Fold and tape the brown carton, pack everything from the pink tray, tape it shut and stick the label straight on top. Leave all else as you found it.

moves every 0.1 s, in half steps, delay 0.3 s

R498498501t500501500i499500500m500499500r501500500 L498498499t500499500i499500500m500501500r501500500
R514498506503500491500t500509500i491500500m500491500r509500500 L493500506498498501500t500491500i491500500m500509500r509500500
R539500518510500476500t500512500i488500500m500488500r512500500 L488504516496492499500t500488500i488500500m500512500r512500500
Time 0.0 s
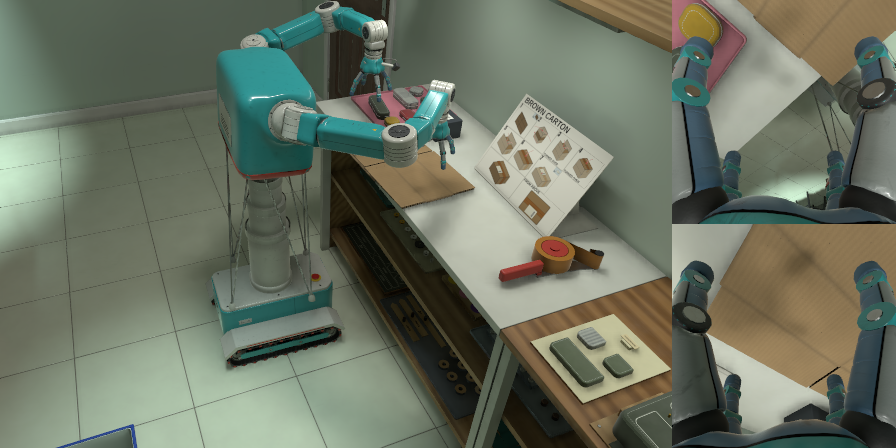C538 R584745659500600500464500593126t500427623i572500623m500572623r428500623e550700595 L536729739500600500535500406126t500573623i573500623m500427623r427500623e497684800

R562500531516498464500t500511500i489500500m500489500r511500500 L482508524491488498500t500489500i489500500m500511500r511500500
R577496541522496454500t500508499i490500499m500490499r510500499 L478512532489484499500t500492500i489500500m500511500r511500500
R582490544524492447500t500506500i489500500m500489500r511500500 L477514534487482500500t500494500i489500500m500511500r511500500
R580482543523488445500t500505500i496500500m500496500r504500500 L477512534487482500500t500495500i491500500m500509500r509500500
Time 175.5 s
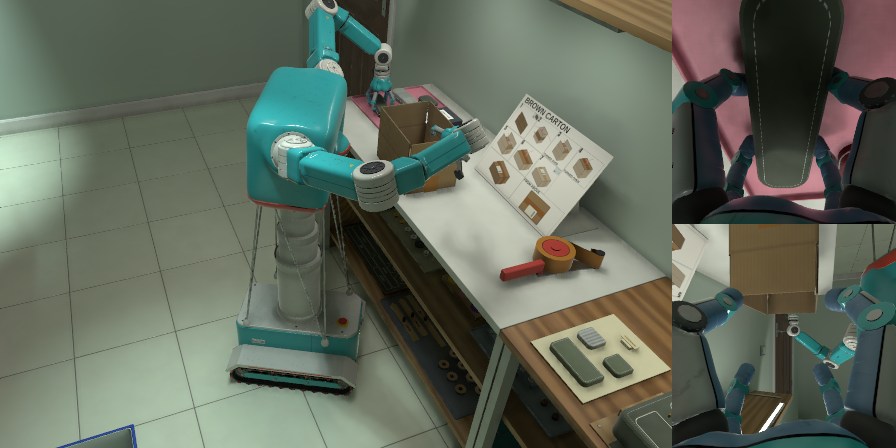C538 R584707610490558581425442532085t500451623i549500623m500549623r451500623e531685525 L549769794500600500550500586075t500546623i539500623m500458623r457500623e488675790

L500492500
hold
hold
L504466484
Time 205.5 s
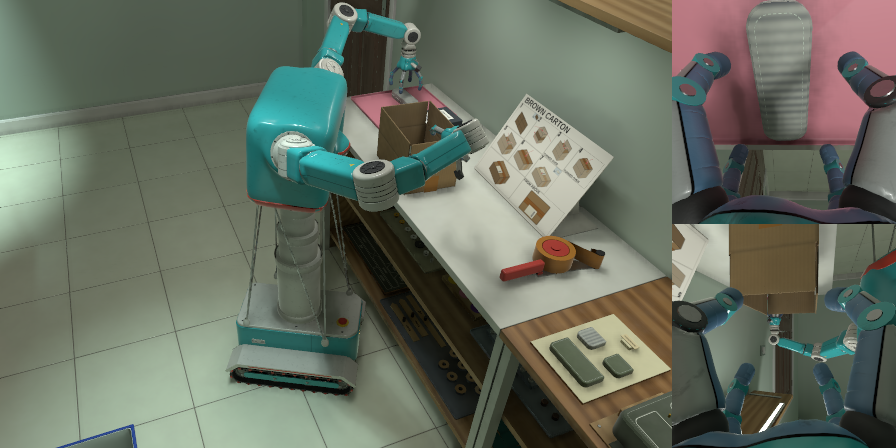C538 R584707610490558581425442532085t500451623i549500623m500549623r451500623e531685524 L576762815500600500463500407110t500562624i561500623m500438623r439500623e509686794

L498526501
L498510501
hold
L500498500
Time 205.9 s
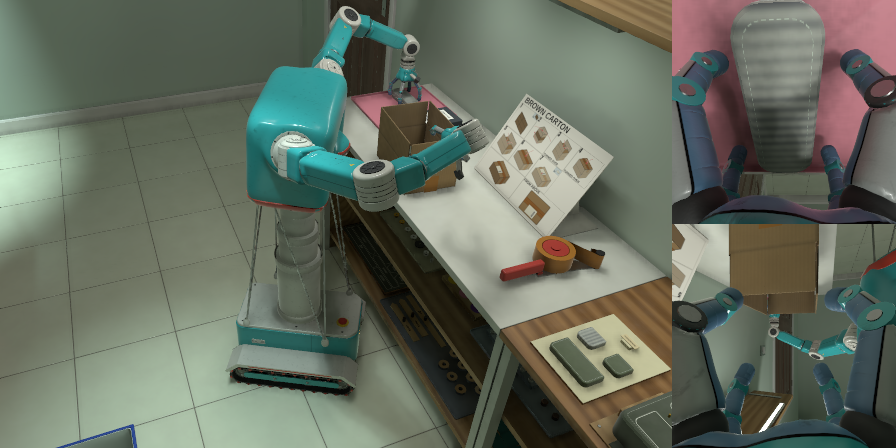C538 R584707610490558581425442532085t500451623i549500623m500549623r451500623e531685524 L576771814500600500463500407111t500562624i561500623m500438623r438500623e512689794

hold
Lt500495500i497500500m500503500r504500500
Lt500487500i489500500m500511500r512500500
Li489500500m500511500
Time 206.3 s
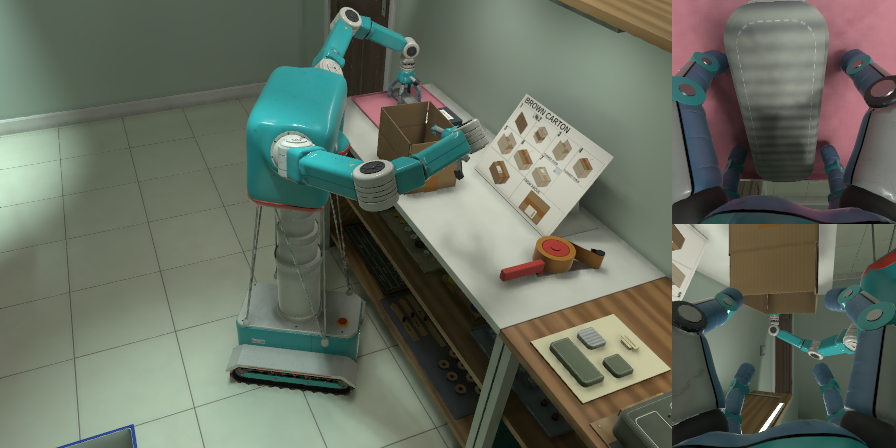C538 R584707610490558581425442532085t500451623i549500623m500549623r451500623e531685524 L576772815500600500463500407111t500562624i561500623m500438623r438500623e512689794

Li489500500m500511500r511500500
Lt500496500i489500500m500511500r511500500
Lt500497500i489500500m500511500r511500500
Lt500495500i502500500m500505500r499500500
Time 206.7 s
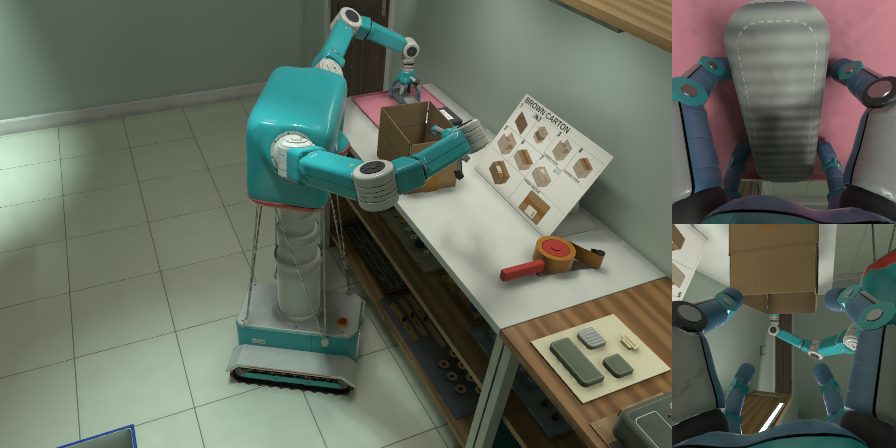C538 R584707610490558581425442532085t500451623i549500623m500549623r451500623e531685524 L576772815500600500463500407090t500551624i552500623m500448623r448500623e512689794

Lt500504500i499500500m500501500r501500500
Lt500498500i489500499m500511499r512500499
Lt500491499i478500496m500520496r523500496
L498494499t500485498i474500494m500526494r527500494
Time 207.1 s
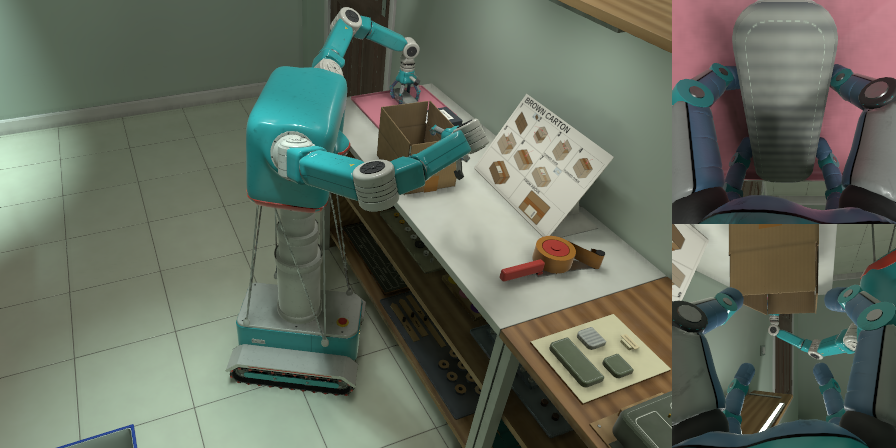C538 R584707610490558581425442532085t500451623i549500623m500549623r451500623e531685524 L576772815500600500463500407081t500548624i548500624m500454624r452500623e512689794

L498484499i477500495
L500468500
L500448500
L498438501
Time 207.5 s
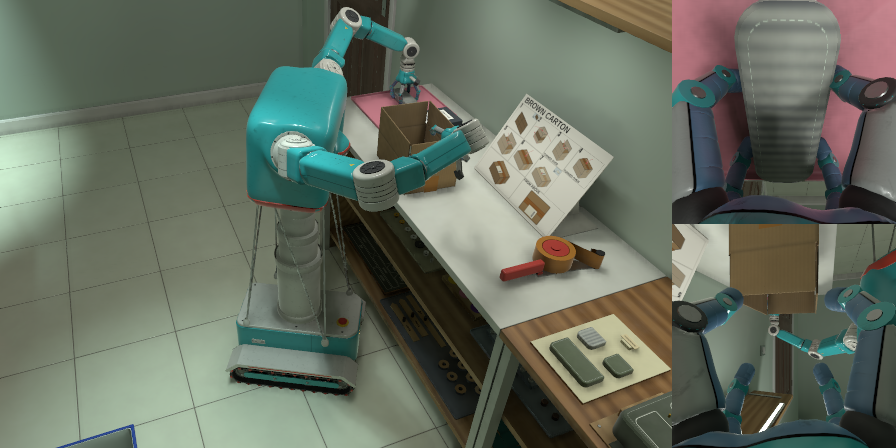C538 R584707610490558581425442532085t500451623i549500623m500549623r451500623e531685524 L576771814500600500463500407078t500547623i543500623m500456623r454500623e512688794

L498458501
L498484501
hold
hold
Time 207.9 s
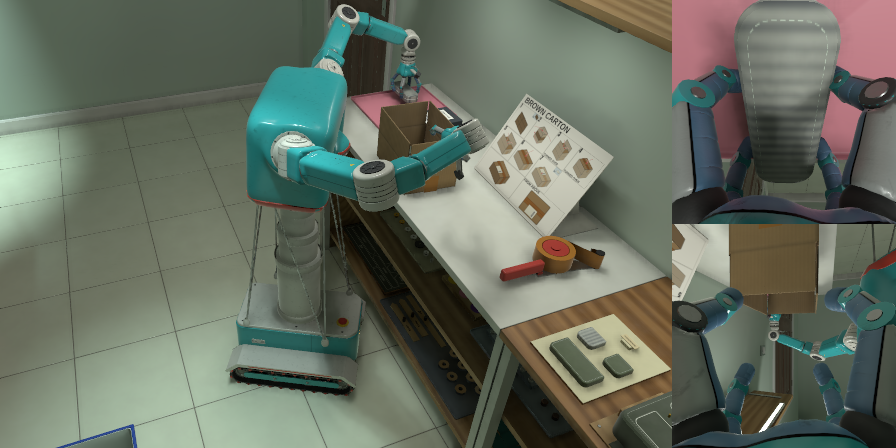C538 R584707610490558581425442532085t500451623i549500623m500549623r451500623e531685524 L576760814500600500463500407078t500547623i543500623m500456623r454500623e509686794

L499466484
L500432465
L500404452
L502392443
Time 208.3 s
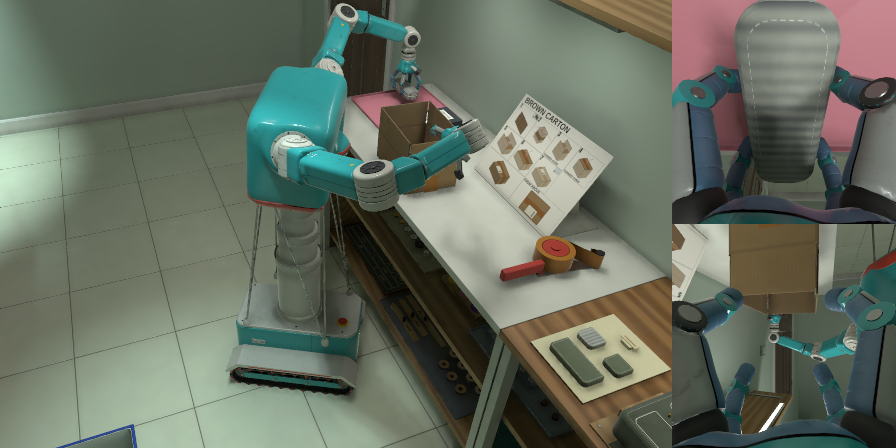C538 R584707610490558581425442532085t500451623i549500623m500549623r451500623e531685524 L576760814500600500463500407078t500547623i543500623m500456623r454500623e508685794

L502394430498500501500
L500404416
L500416404498502501500
L501432393498504501500
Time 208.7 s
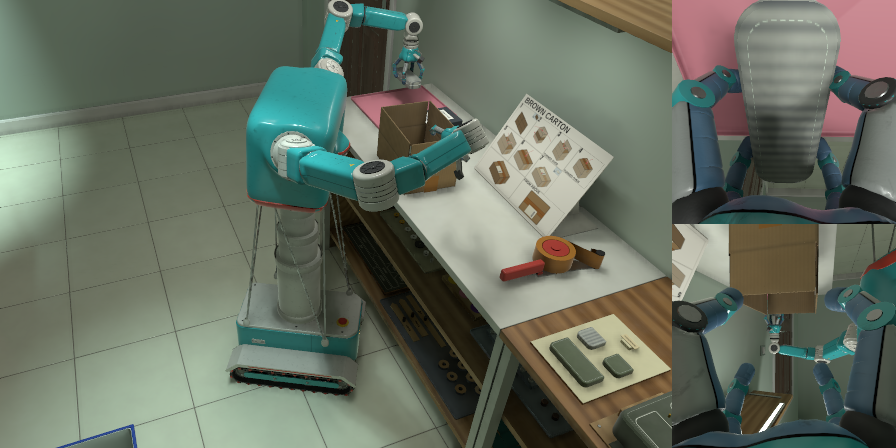C538 R584707610490558581425442532085t500451623i549500623m500549623r451500623e531685525 L576737801500600500463500407078t500547623i543500623m500456623r454500623e504680793

L502454382m499524495
L500474377500502500500m499524495
L499488373500504500500m499524495
L499494373m498524495
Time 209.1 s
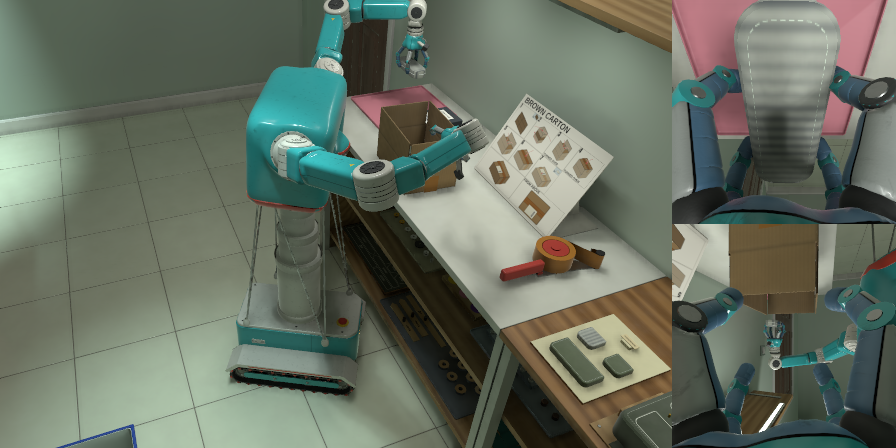C538 R584707610490558581425442532085t500451623i549500623m500549623r451500623e531685524 L577722778500600500461500408078t500547623i543500623m500456623r454500623e506680793

L499496371498502501500m498524495e567508486
L496498370m498524495e577508479
L497496371498502501500m498524495
L497498371m498524495
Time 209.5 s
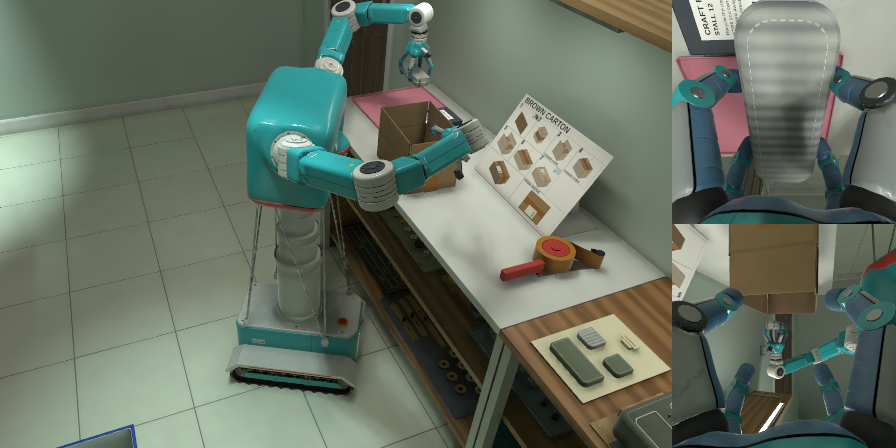C538 R584707610490558581425442532085t500451623i549500623m500549623r451500623e531685524 L576721750500600501459500409078t500547623i543500623m500456623r454500623e518682791

L497498371m498524495
L497498371498502501500m498524495
L497498371m498524495
L497504380m498524495e581496417
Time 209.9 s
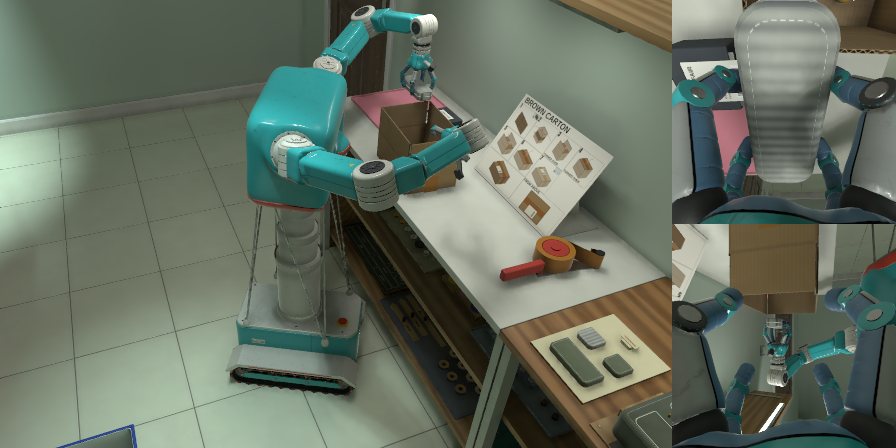C538 R584707610490558581425442532085t500451623i549500623m500549623r451500623e531685524 L576721721500600500458500409078t500547623i543500623m500456623r454500623e539685782

L499536408499502498500m498524495
L504574444m498524495
L506604484m498524495r525499495
L507614510m498524495r525499495
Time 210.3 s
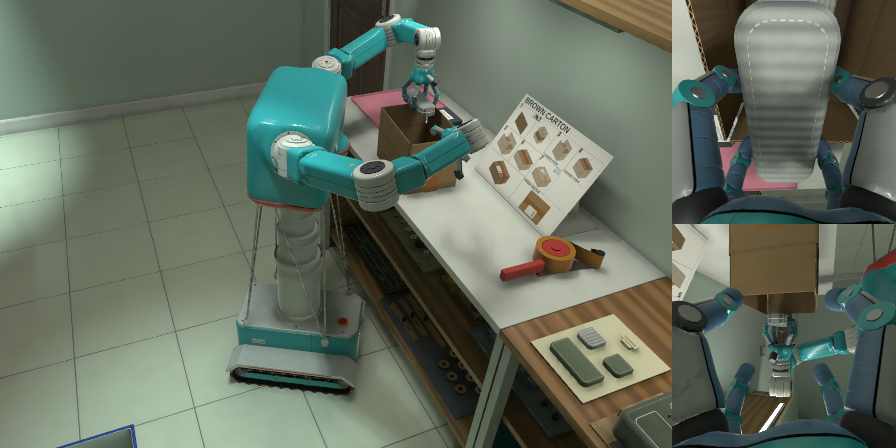C538 R584707610490558581425442532085t500451623i549500623m500549623r451500623e531685525 L575724696500600500457500410078t500547623i543500623m500456623r454500623e557686765

L508592520500500500500m497524495r525499495
L508564519m497524495r526499495
L505546509m497524495r526499495
L501538504m497524495r525499495
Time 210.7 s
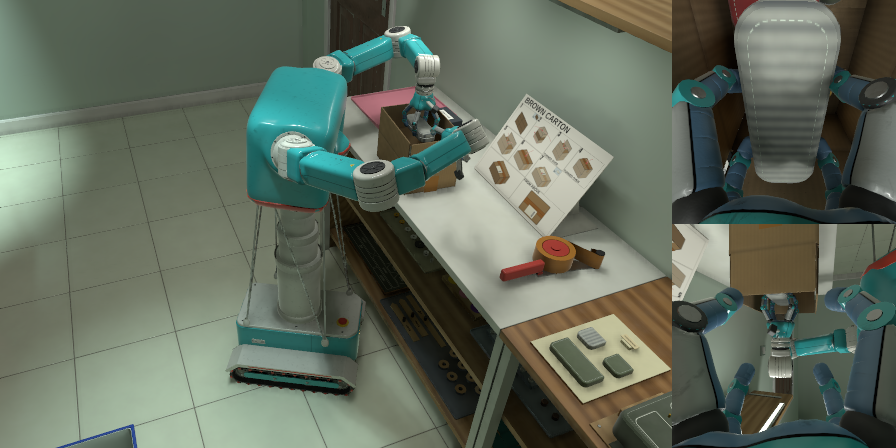C538 R584707610490558581425442532085t500451623i549500623m500549623r451500623e531685524 L577745695500600500456500410078t500547623i543500623m500456623r454500623e559697766

L498532501m497524495r525499495
L498524501i478499496m497524495r525499495
L498512501i478499496m497524495r525499495
Li478499496m497524495r526499495
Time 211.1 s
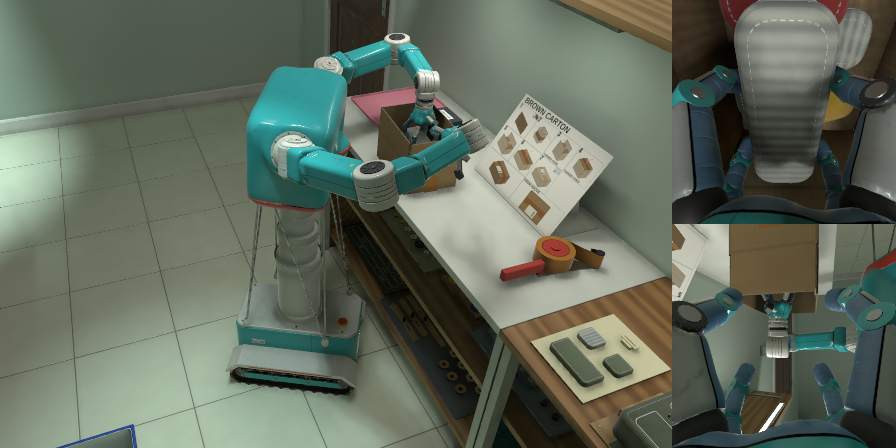C538 R584707610490558581425442532085t500451623i549500623m500549623r451500623e531685524 L578756697500600500456500410078t500547623i543500623m500456623r454500623e559702767

Li478499496m497524495r525499495
Li478499496m497524495r525499495
L498498501t500490499i483499497m497518497r519499497
Lt500497500i494500500m499506500r507500500
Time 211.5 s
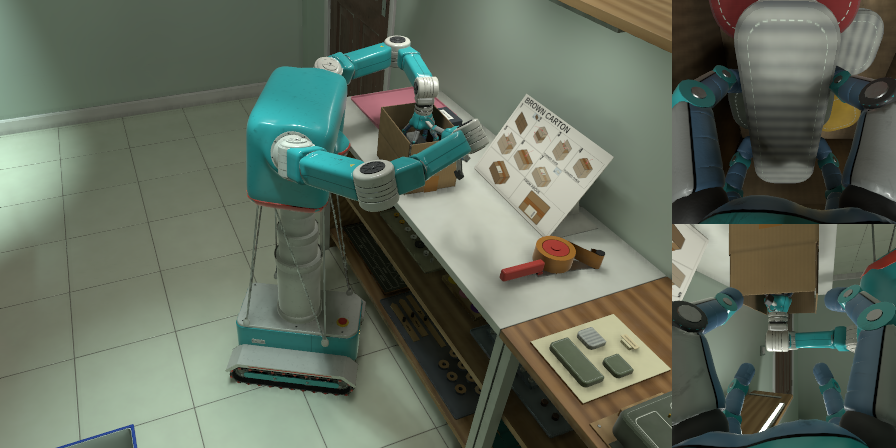C538 R584707610490558581425442532085t500451623i549500623m500549623r451500623e531685524 L578758697500600500456500410078t500547623i543500623m500456623r454500623e559703767

Lt500501500i501500500m500499500r499500500
Lt500502500i502500500m500498500r498500500
Lt500503500i503500500m500497500r497500500
Lt500504500i504500500m500496500r496500500
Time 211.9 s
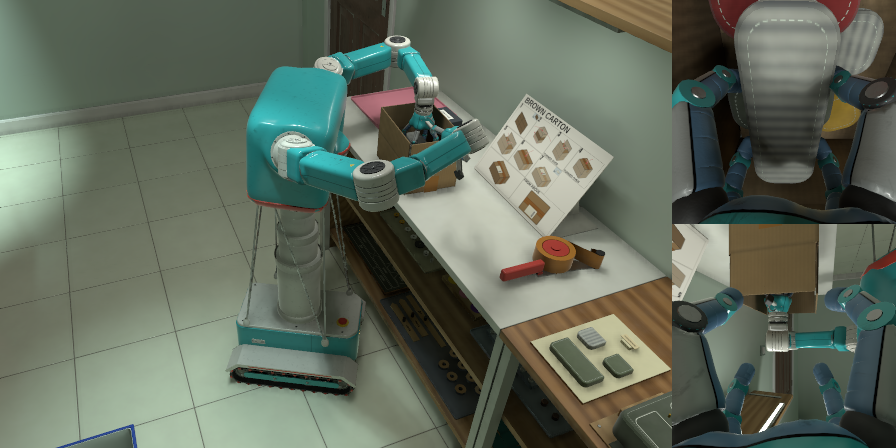C538 R584707610490558581425442532085t500451623i549500623m500549623r451500623e531685524 L578758697500600500456500410081t500548623i544500623m500455623r453500623e559703767

Lt500508500i511500500m500490500r492500500
Lt500506500
Lt500502500i506500500m500495500r496500500
hold
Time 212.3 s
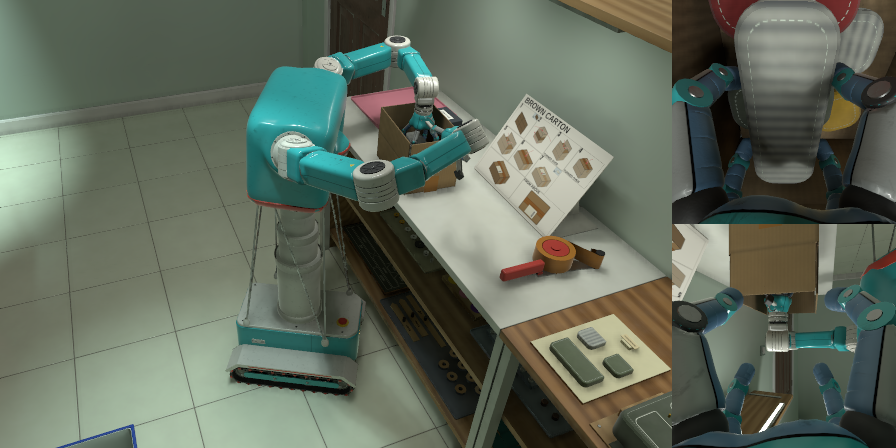C538 R584707610490558581425442532085t500451623i549500623m500549623r451500623e531685524 L578758697500600500456500410087t500552623i548500623m500451623r450500623e559703767

L498492499
L498466499
L497434497
L492408494
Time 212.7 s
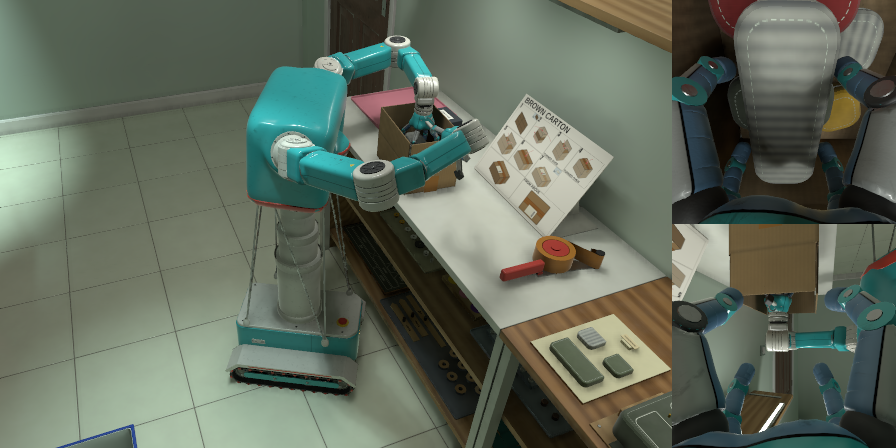C538 R584707610490558581425442532085t500451623i549500623m500549623r451500623e531685524 L578758697500600500456500410098t500556623i555500623m500445623r445500623e559703767

L484392490
L478386490e496442493
L473390494e491438492
L476412497e493454492
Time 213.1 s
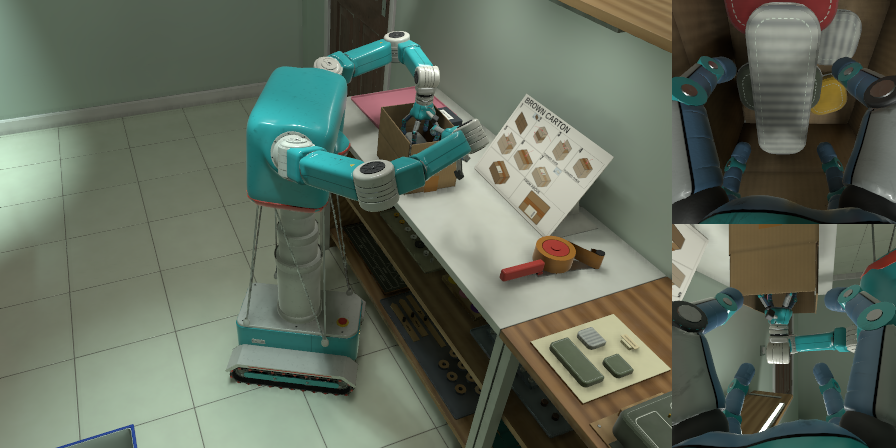C538 R584707610490558581425442532085t500451623i549500623m500549623r451500623e531685525 L577740696500600500456500410097t500555623i555500623m500445623r445500623e559694766

L482440497
L491470498
hold
L498496501
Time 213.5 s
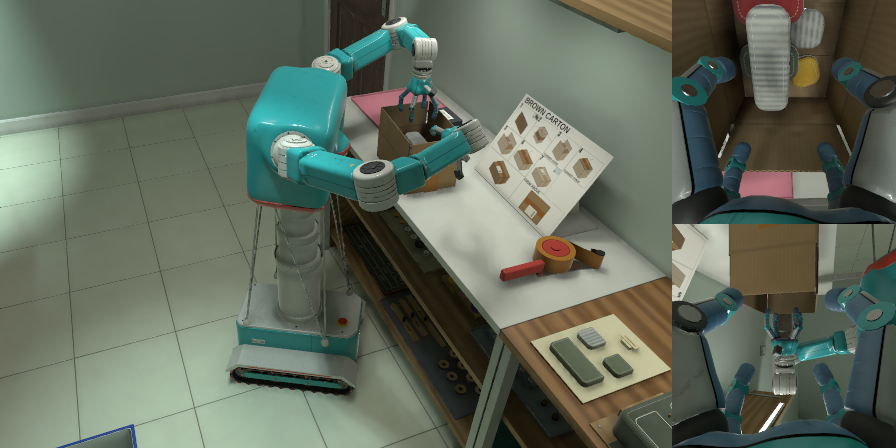C538 R584707610490558581425442532085t500451623i549500623m500549623r451500623e531685524 L572721695500600500456500410097t500555623i555500623m500445623r445500623e557684764

hold
L502494499498500499500t500495500i496500500m500504500r504500500
R499498502 L525478494488502487500t500494500m500505500r505500500
R502498506 L551458489478502475500i496500500r505500500
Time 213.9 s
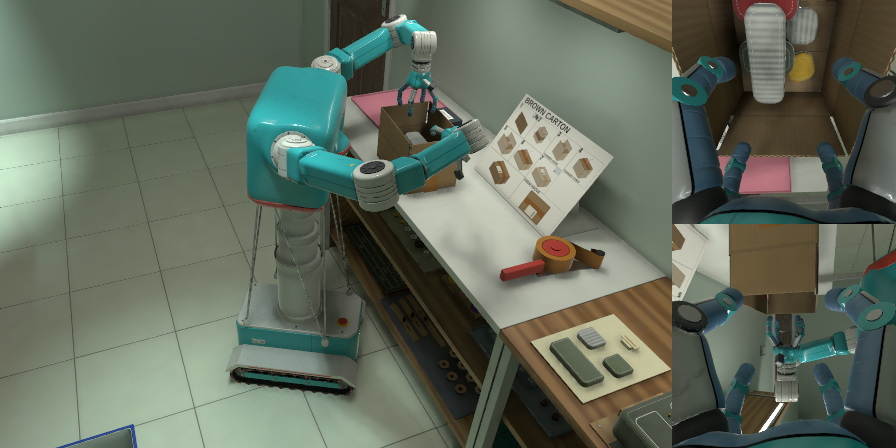C538 R584707610490558581425442532085t500451623i549500623m500549623r451500623e531685524 L572720695500600500456500410097t500555623i555500623m500445623r445500623e557683764

R502498508502500499500 L573440486468504464500t500498500i495500500m500505500r505500500
R502498506 L585430485463506455500t500488499i480500498m500520498r520500498
R502498506 L588426492466508450500t500502500i497500500m500503500r503500500
R502498508502500499500 L586424501471508446500t500502500i503500500m500496500r496500500
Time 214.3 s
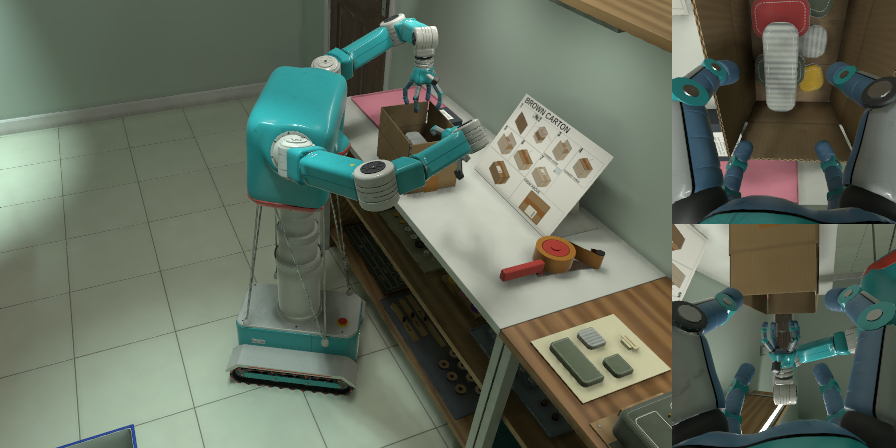C538 R585707611490558581425442532085t500451623i549500623m500549623r451500623e532685525 L583712692516597484454494411087t500550623i551500623m500450623r450500623e555683767

R502498508 L584424508477510444500
R502498506 L579424512480510441500i505500500
R502496506502498501500 L567424520486512441500
R502498508 L554424526494512439500
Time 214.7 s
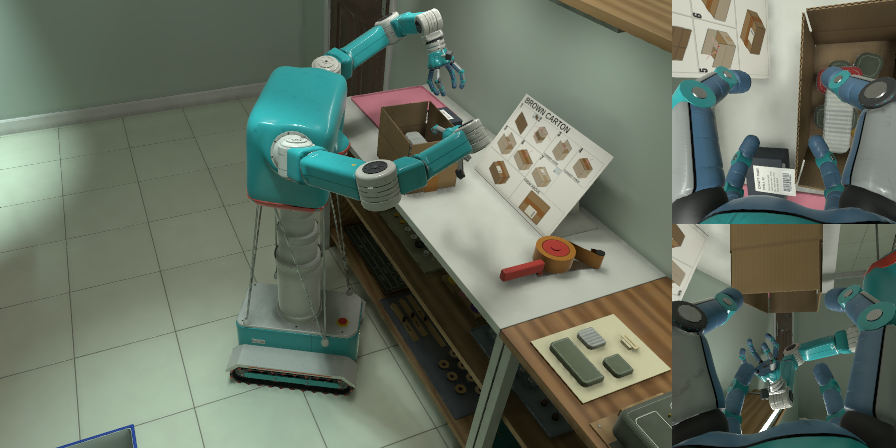C538 R586707612490557582425442531085t500451623i549500623m500549623r451500623e533685526 L600698691545581464447492416082t500549623i546500623m500454623r454500623e551684772

R502498506 L548424527498512438500e469504528
R500498506 L542424527500512439500
R500498506 L529428527505514442500
R502498508502500499500 L516434526512514442500
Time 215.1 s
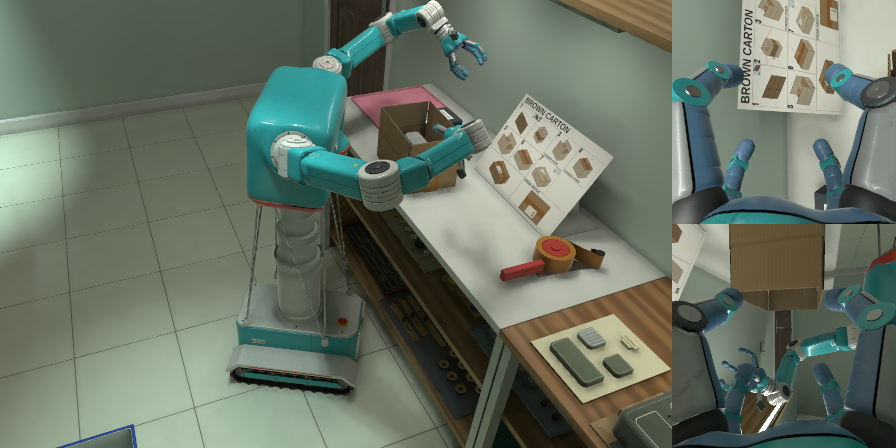C538 R587708614489556582425441530085t500451623i549500623m500549623r451500623e534686527 L617679695574547451439514422086t500549623i549500623m500450623r450500623e545686778

R502498508 L506438525516514441500
R502498506 L499442523518514442500
R502498506502500499500 L491450519521514446500
R502498506 L484458515524516447500
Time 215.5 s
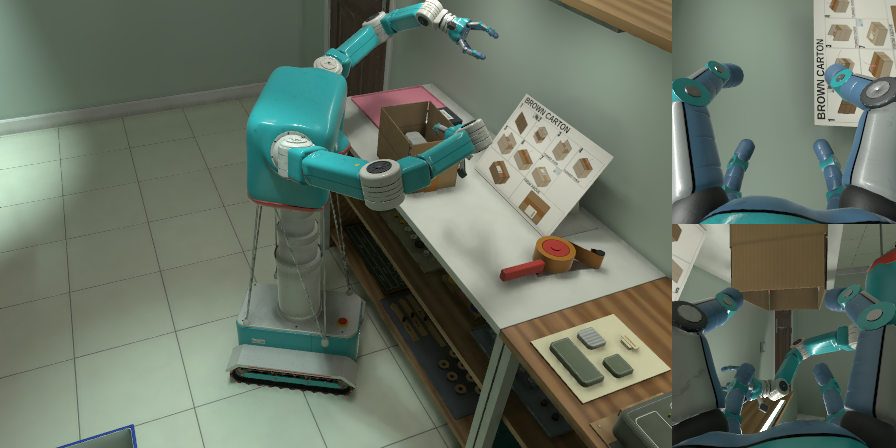C538 R587708615489555583425441529085t500451623i549500623m500549623r451500623e535686528 L622664701582516445445546431086t500549623i549500623m500450623r450500623e539688783

R502498506 L476470509528516448500
R502498506 L469478507531516449500
R502498506502500501500 L468486505530516455500
R502498506 L471490502528514460500e486514510
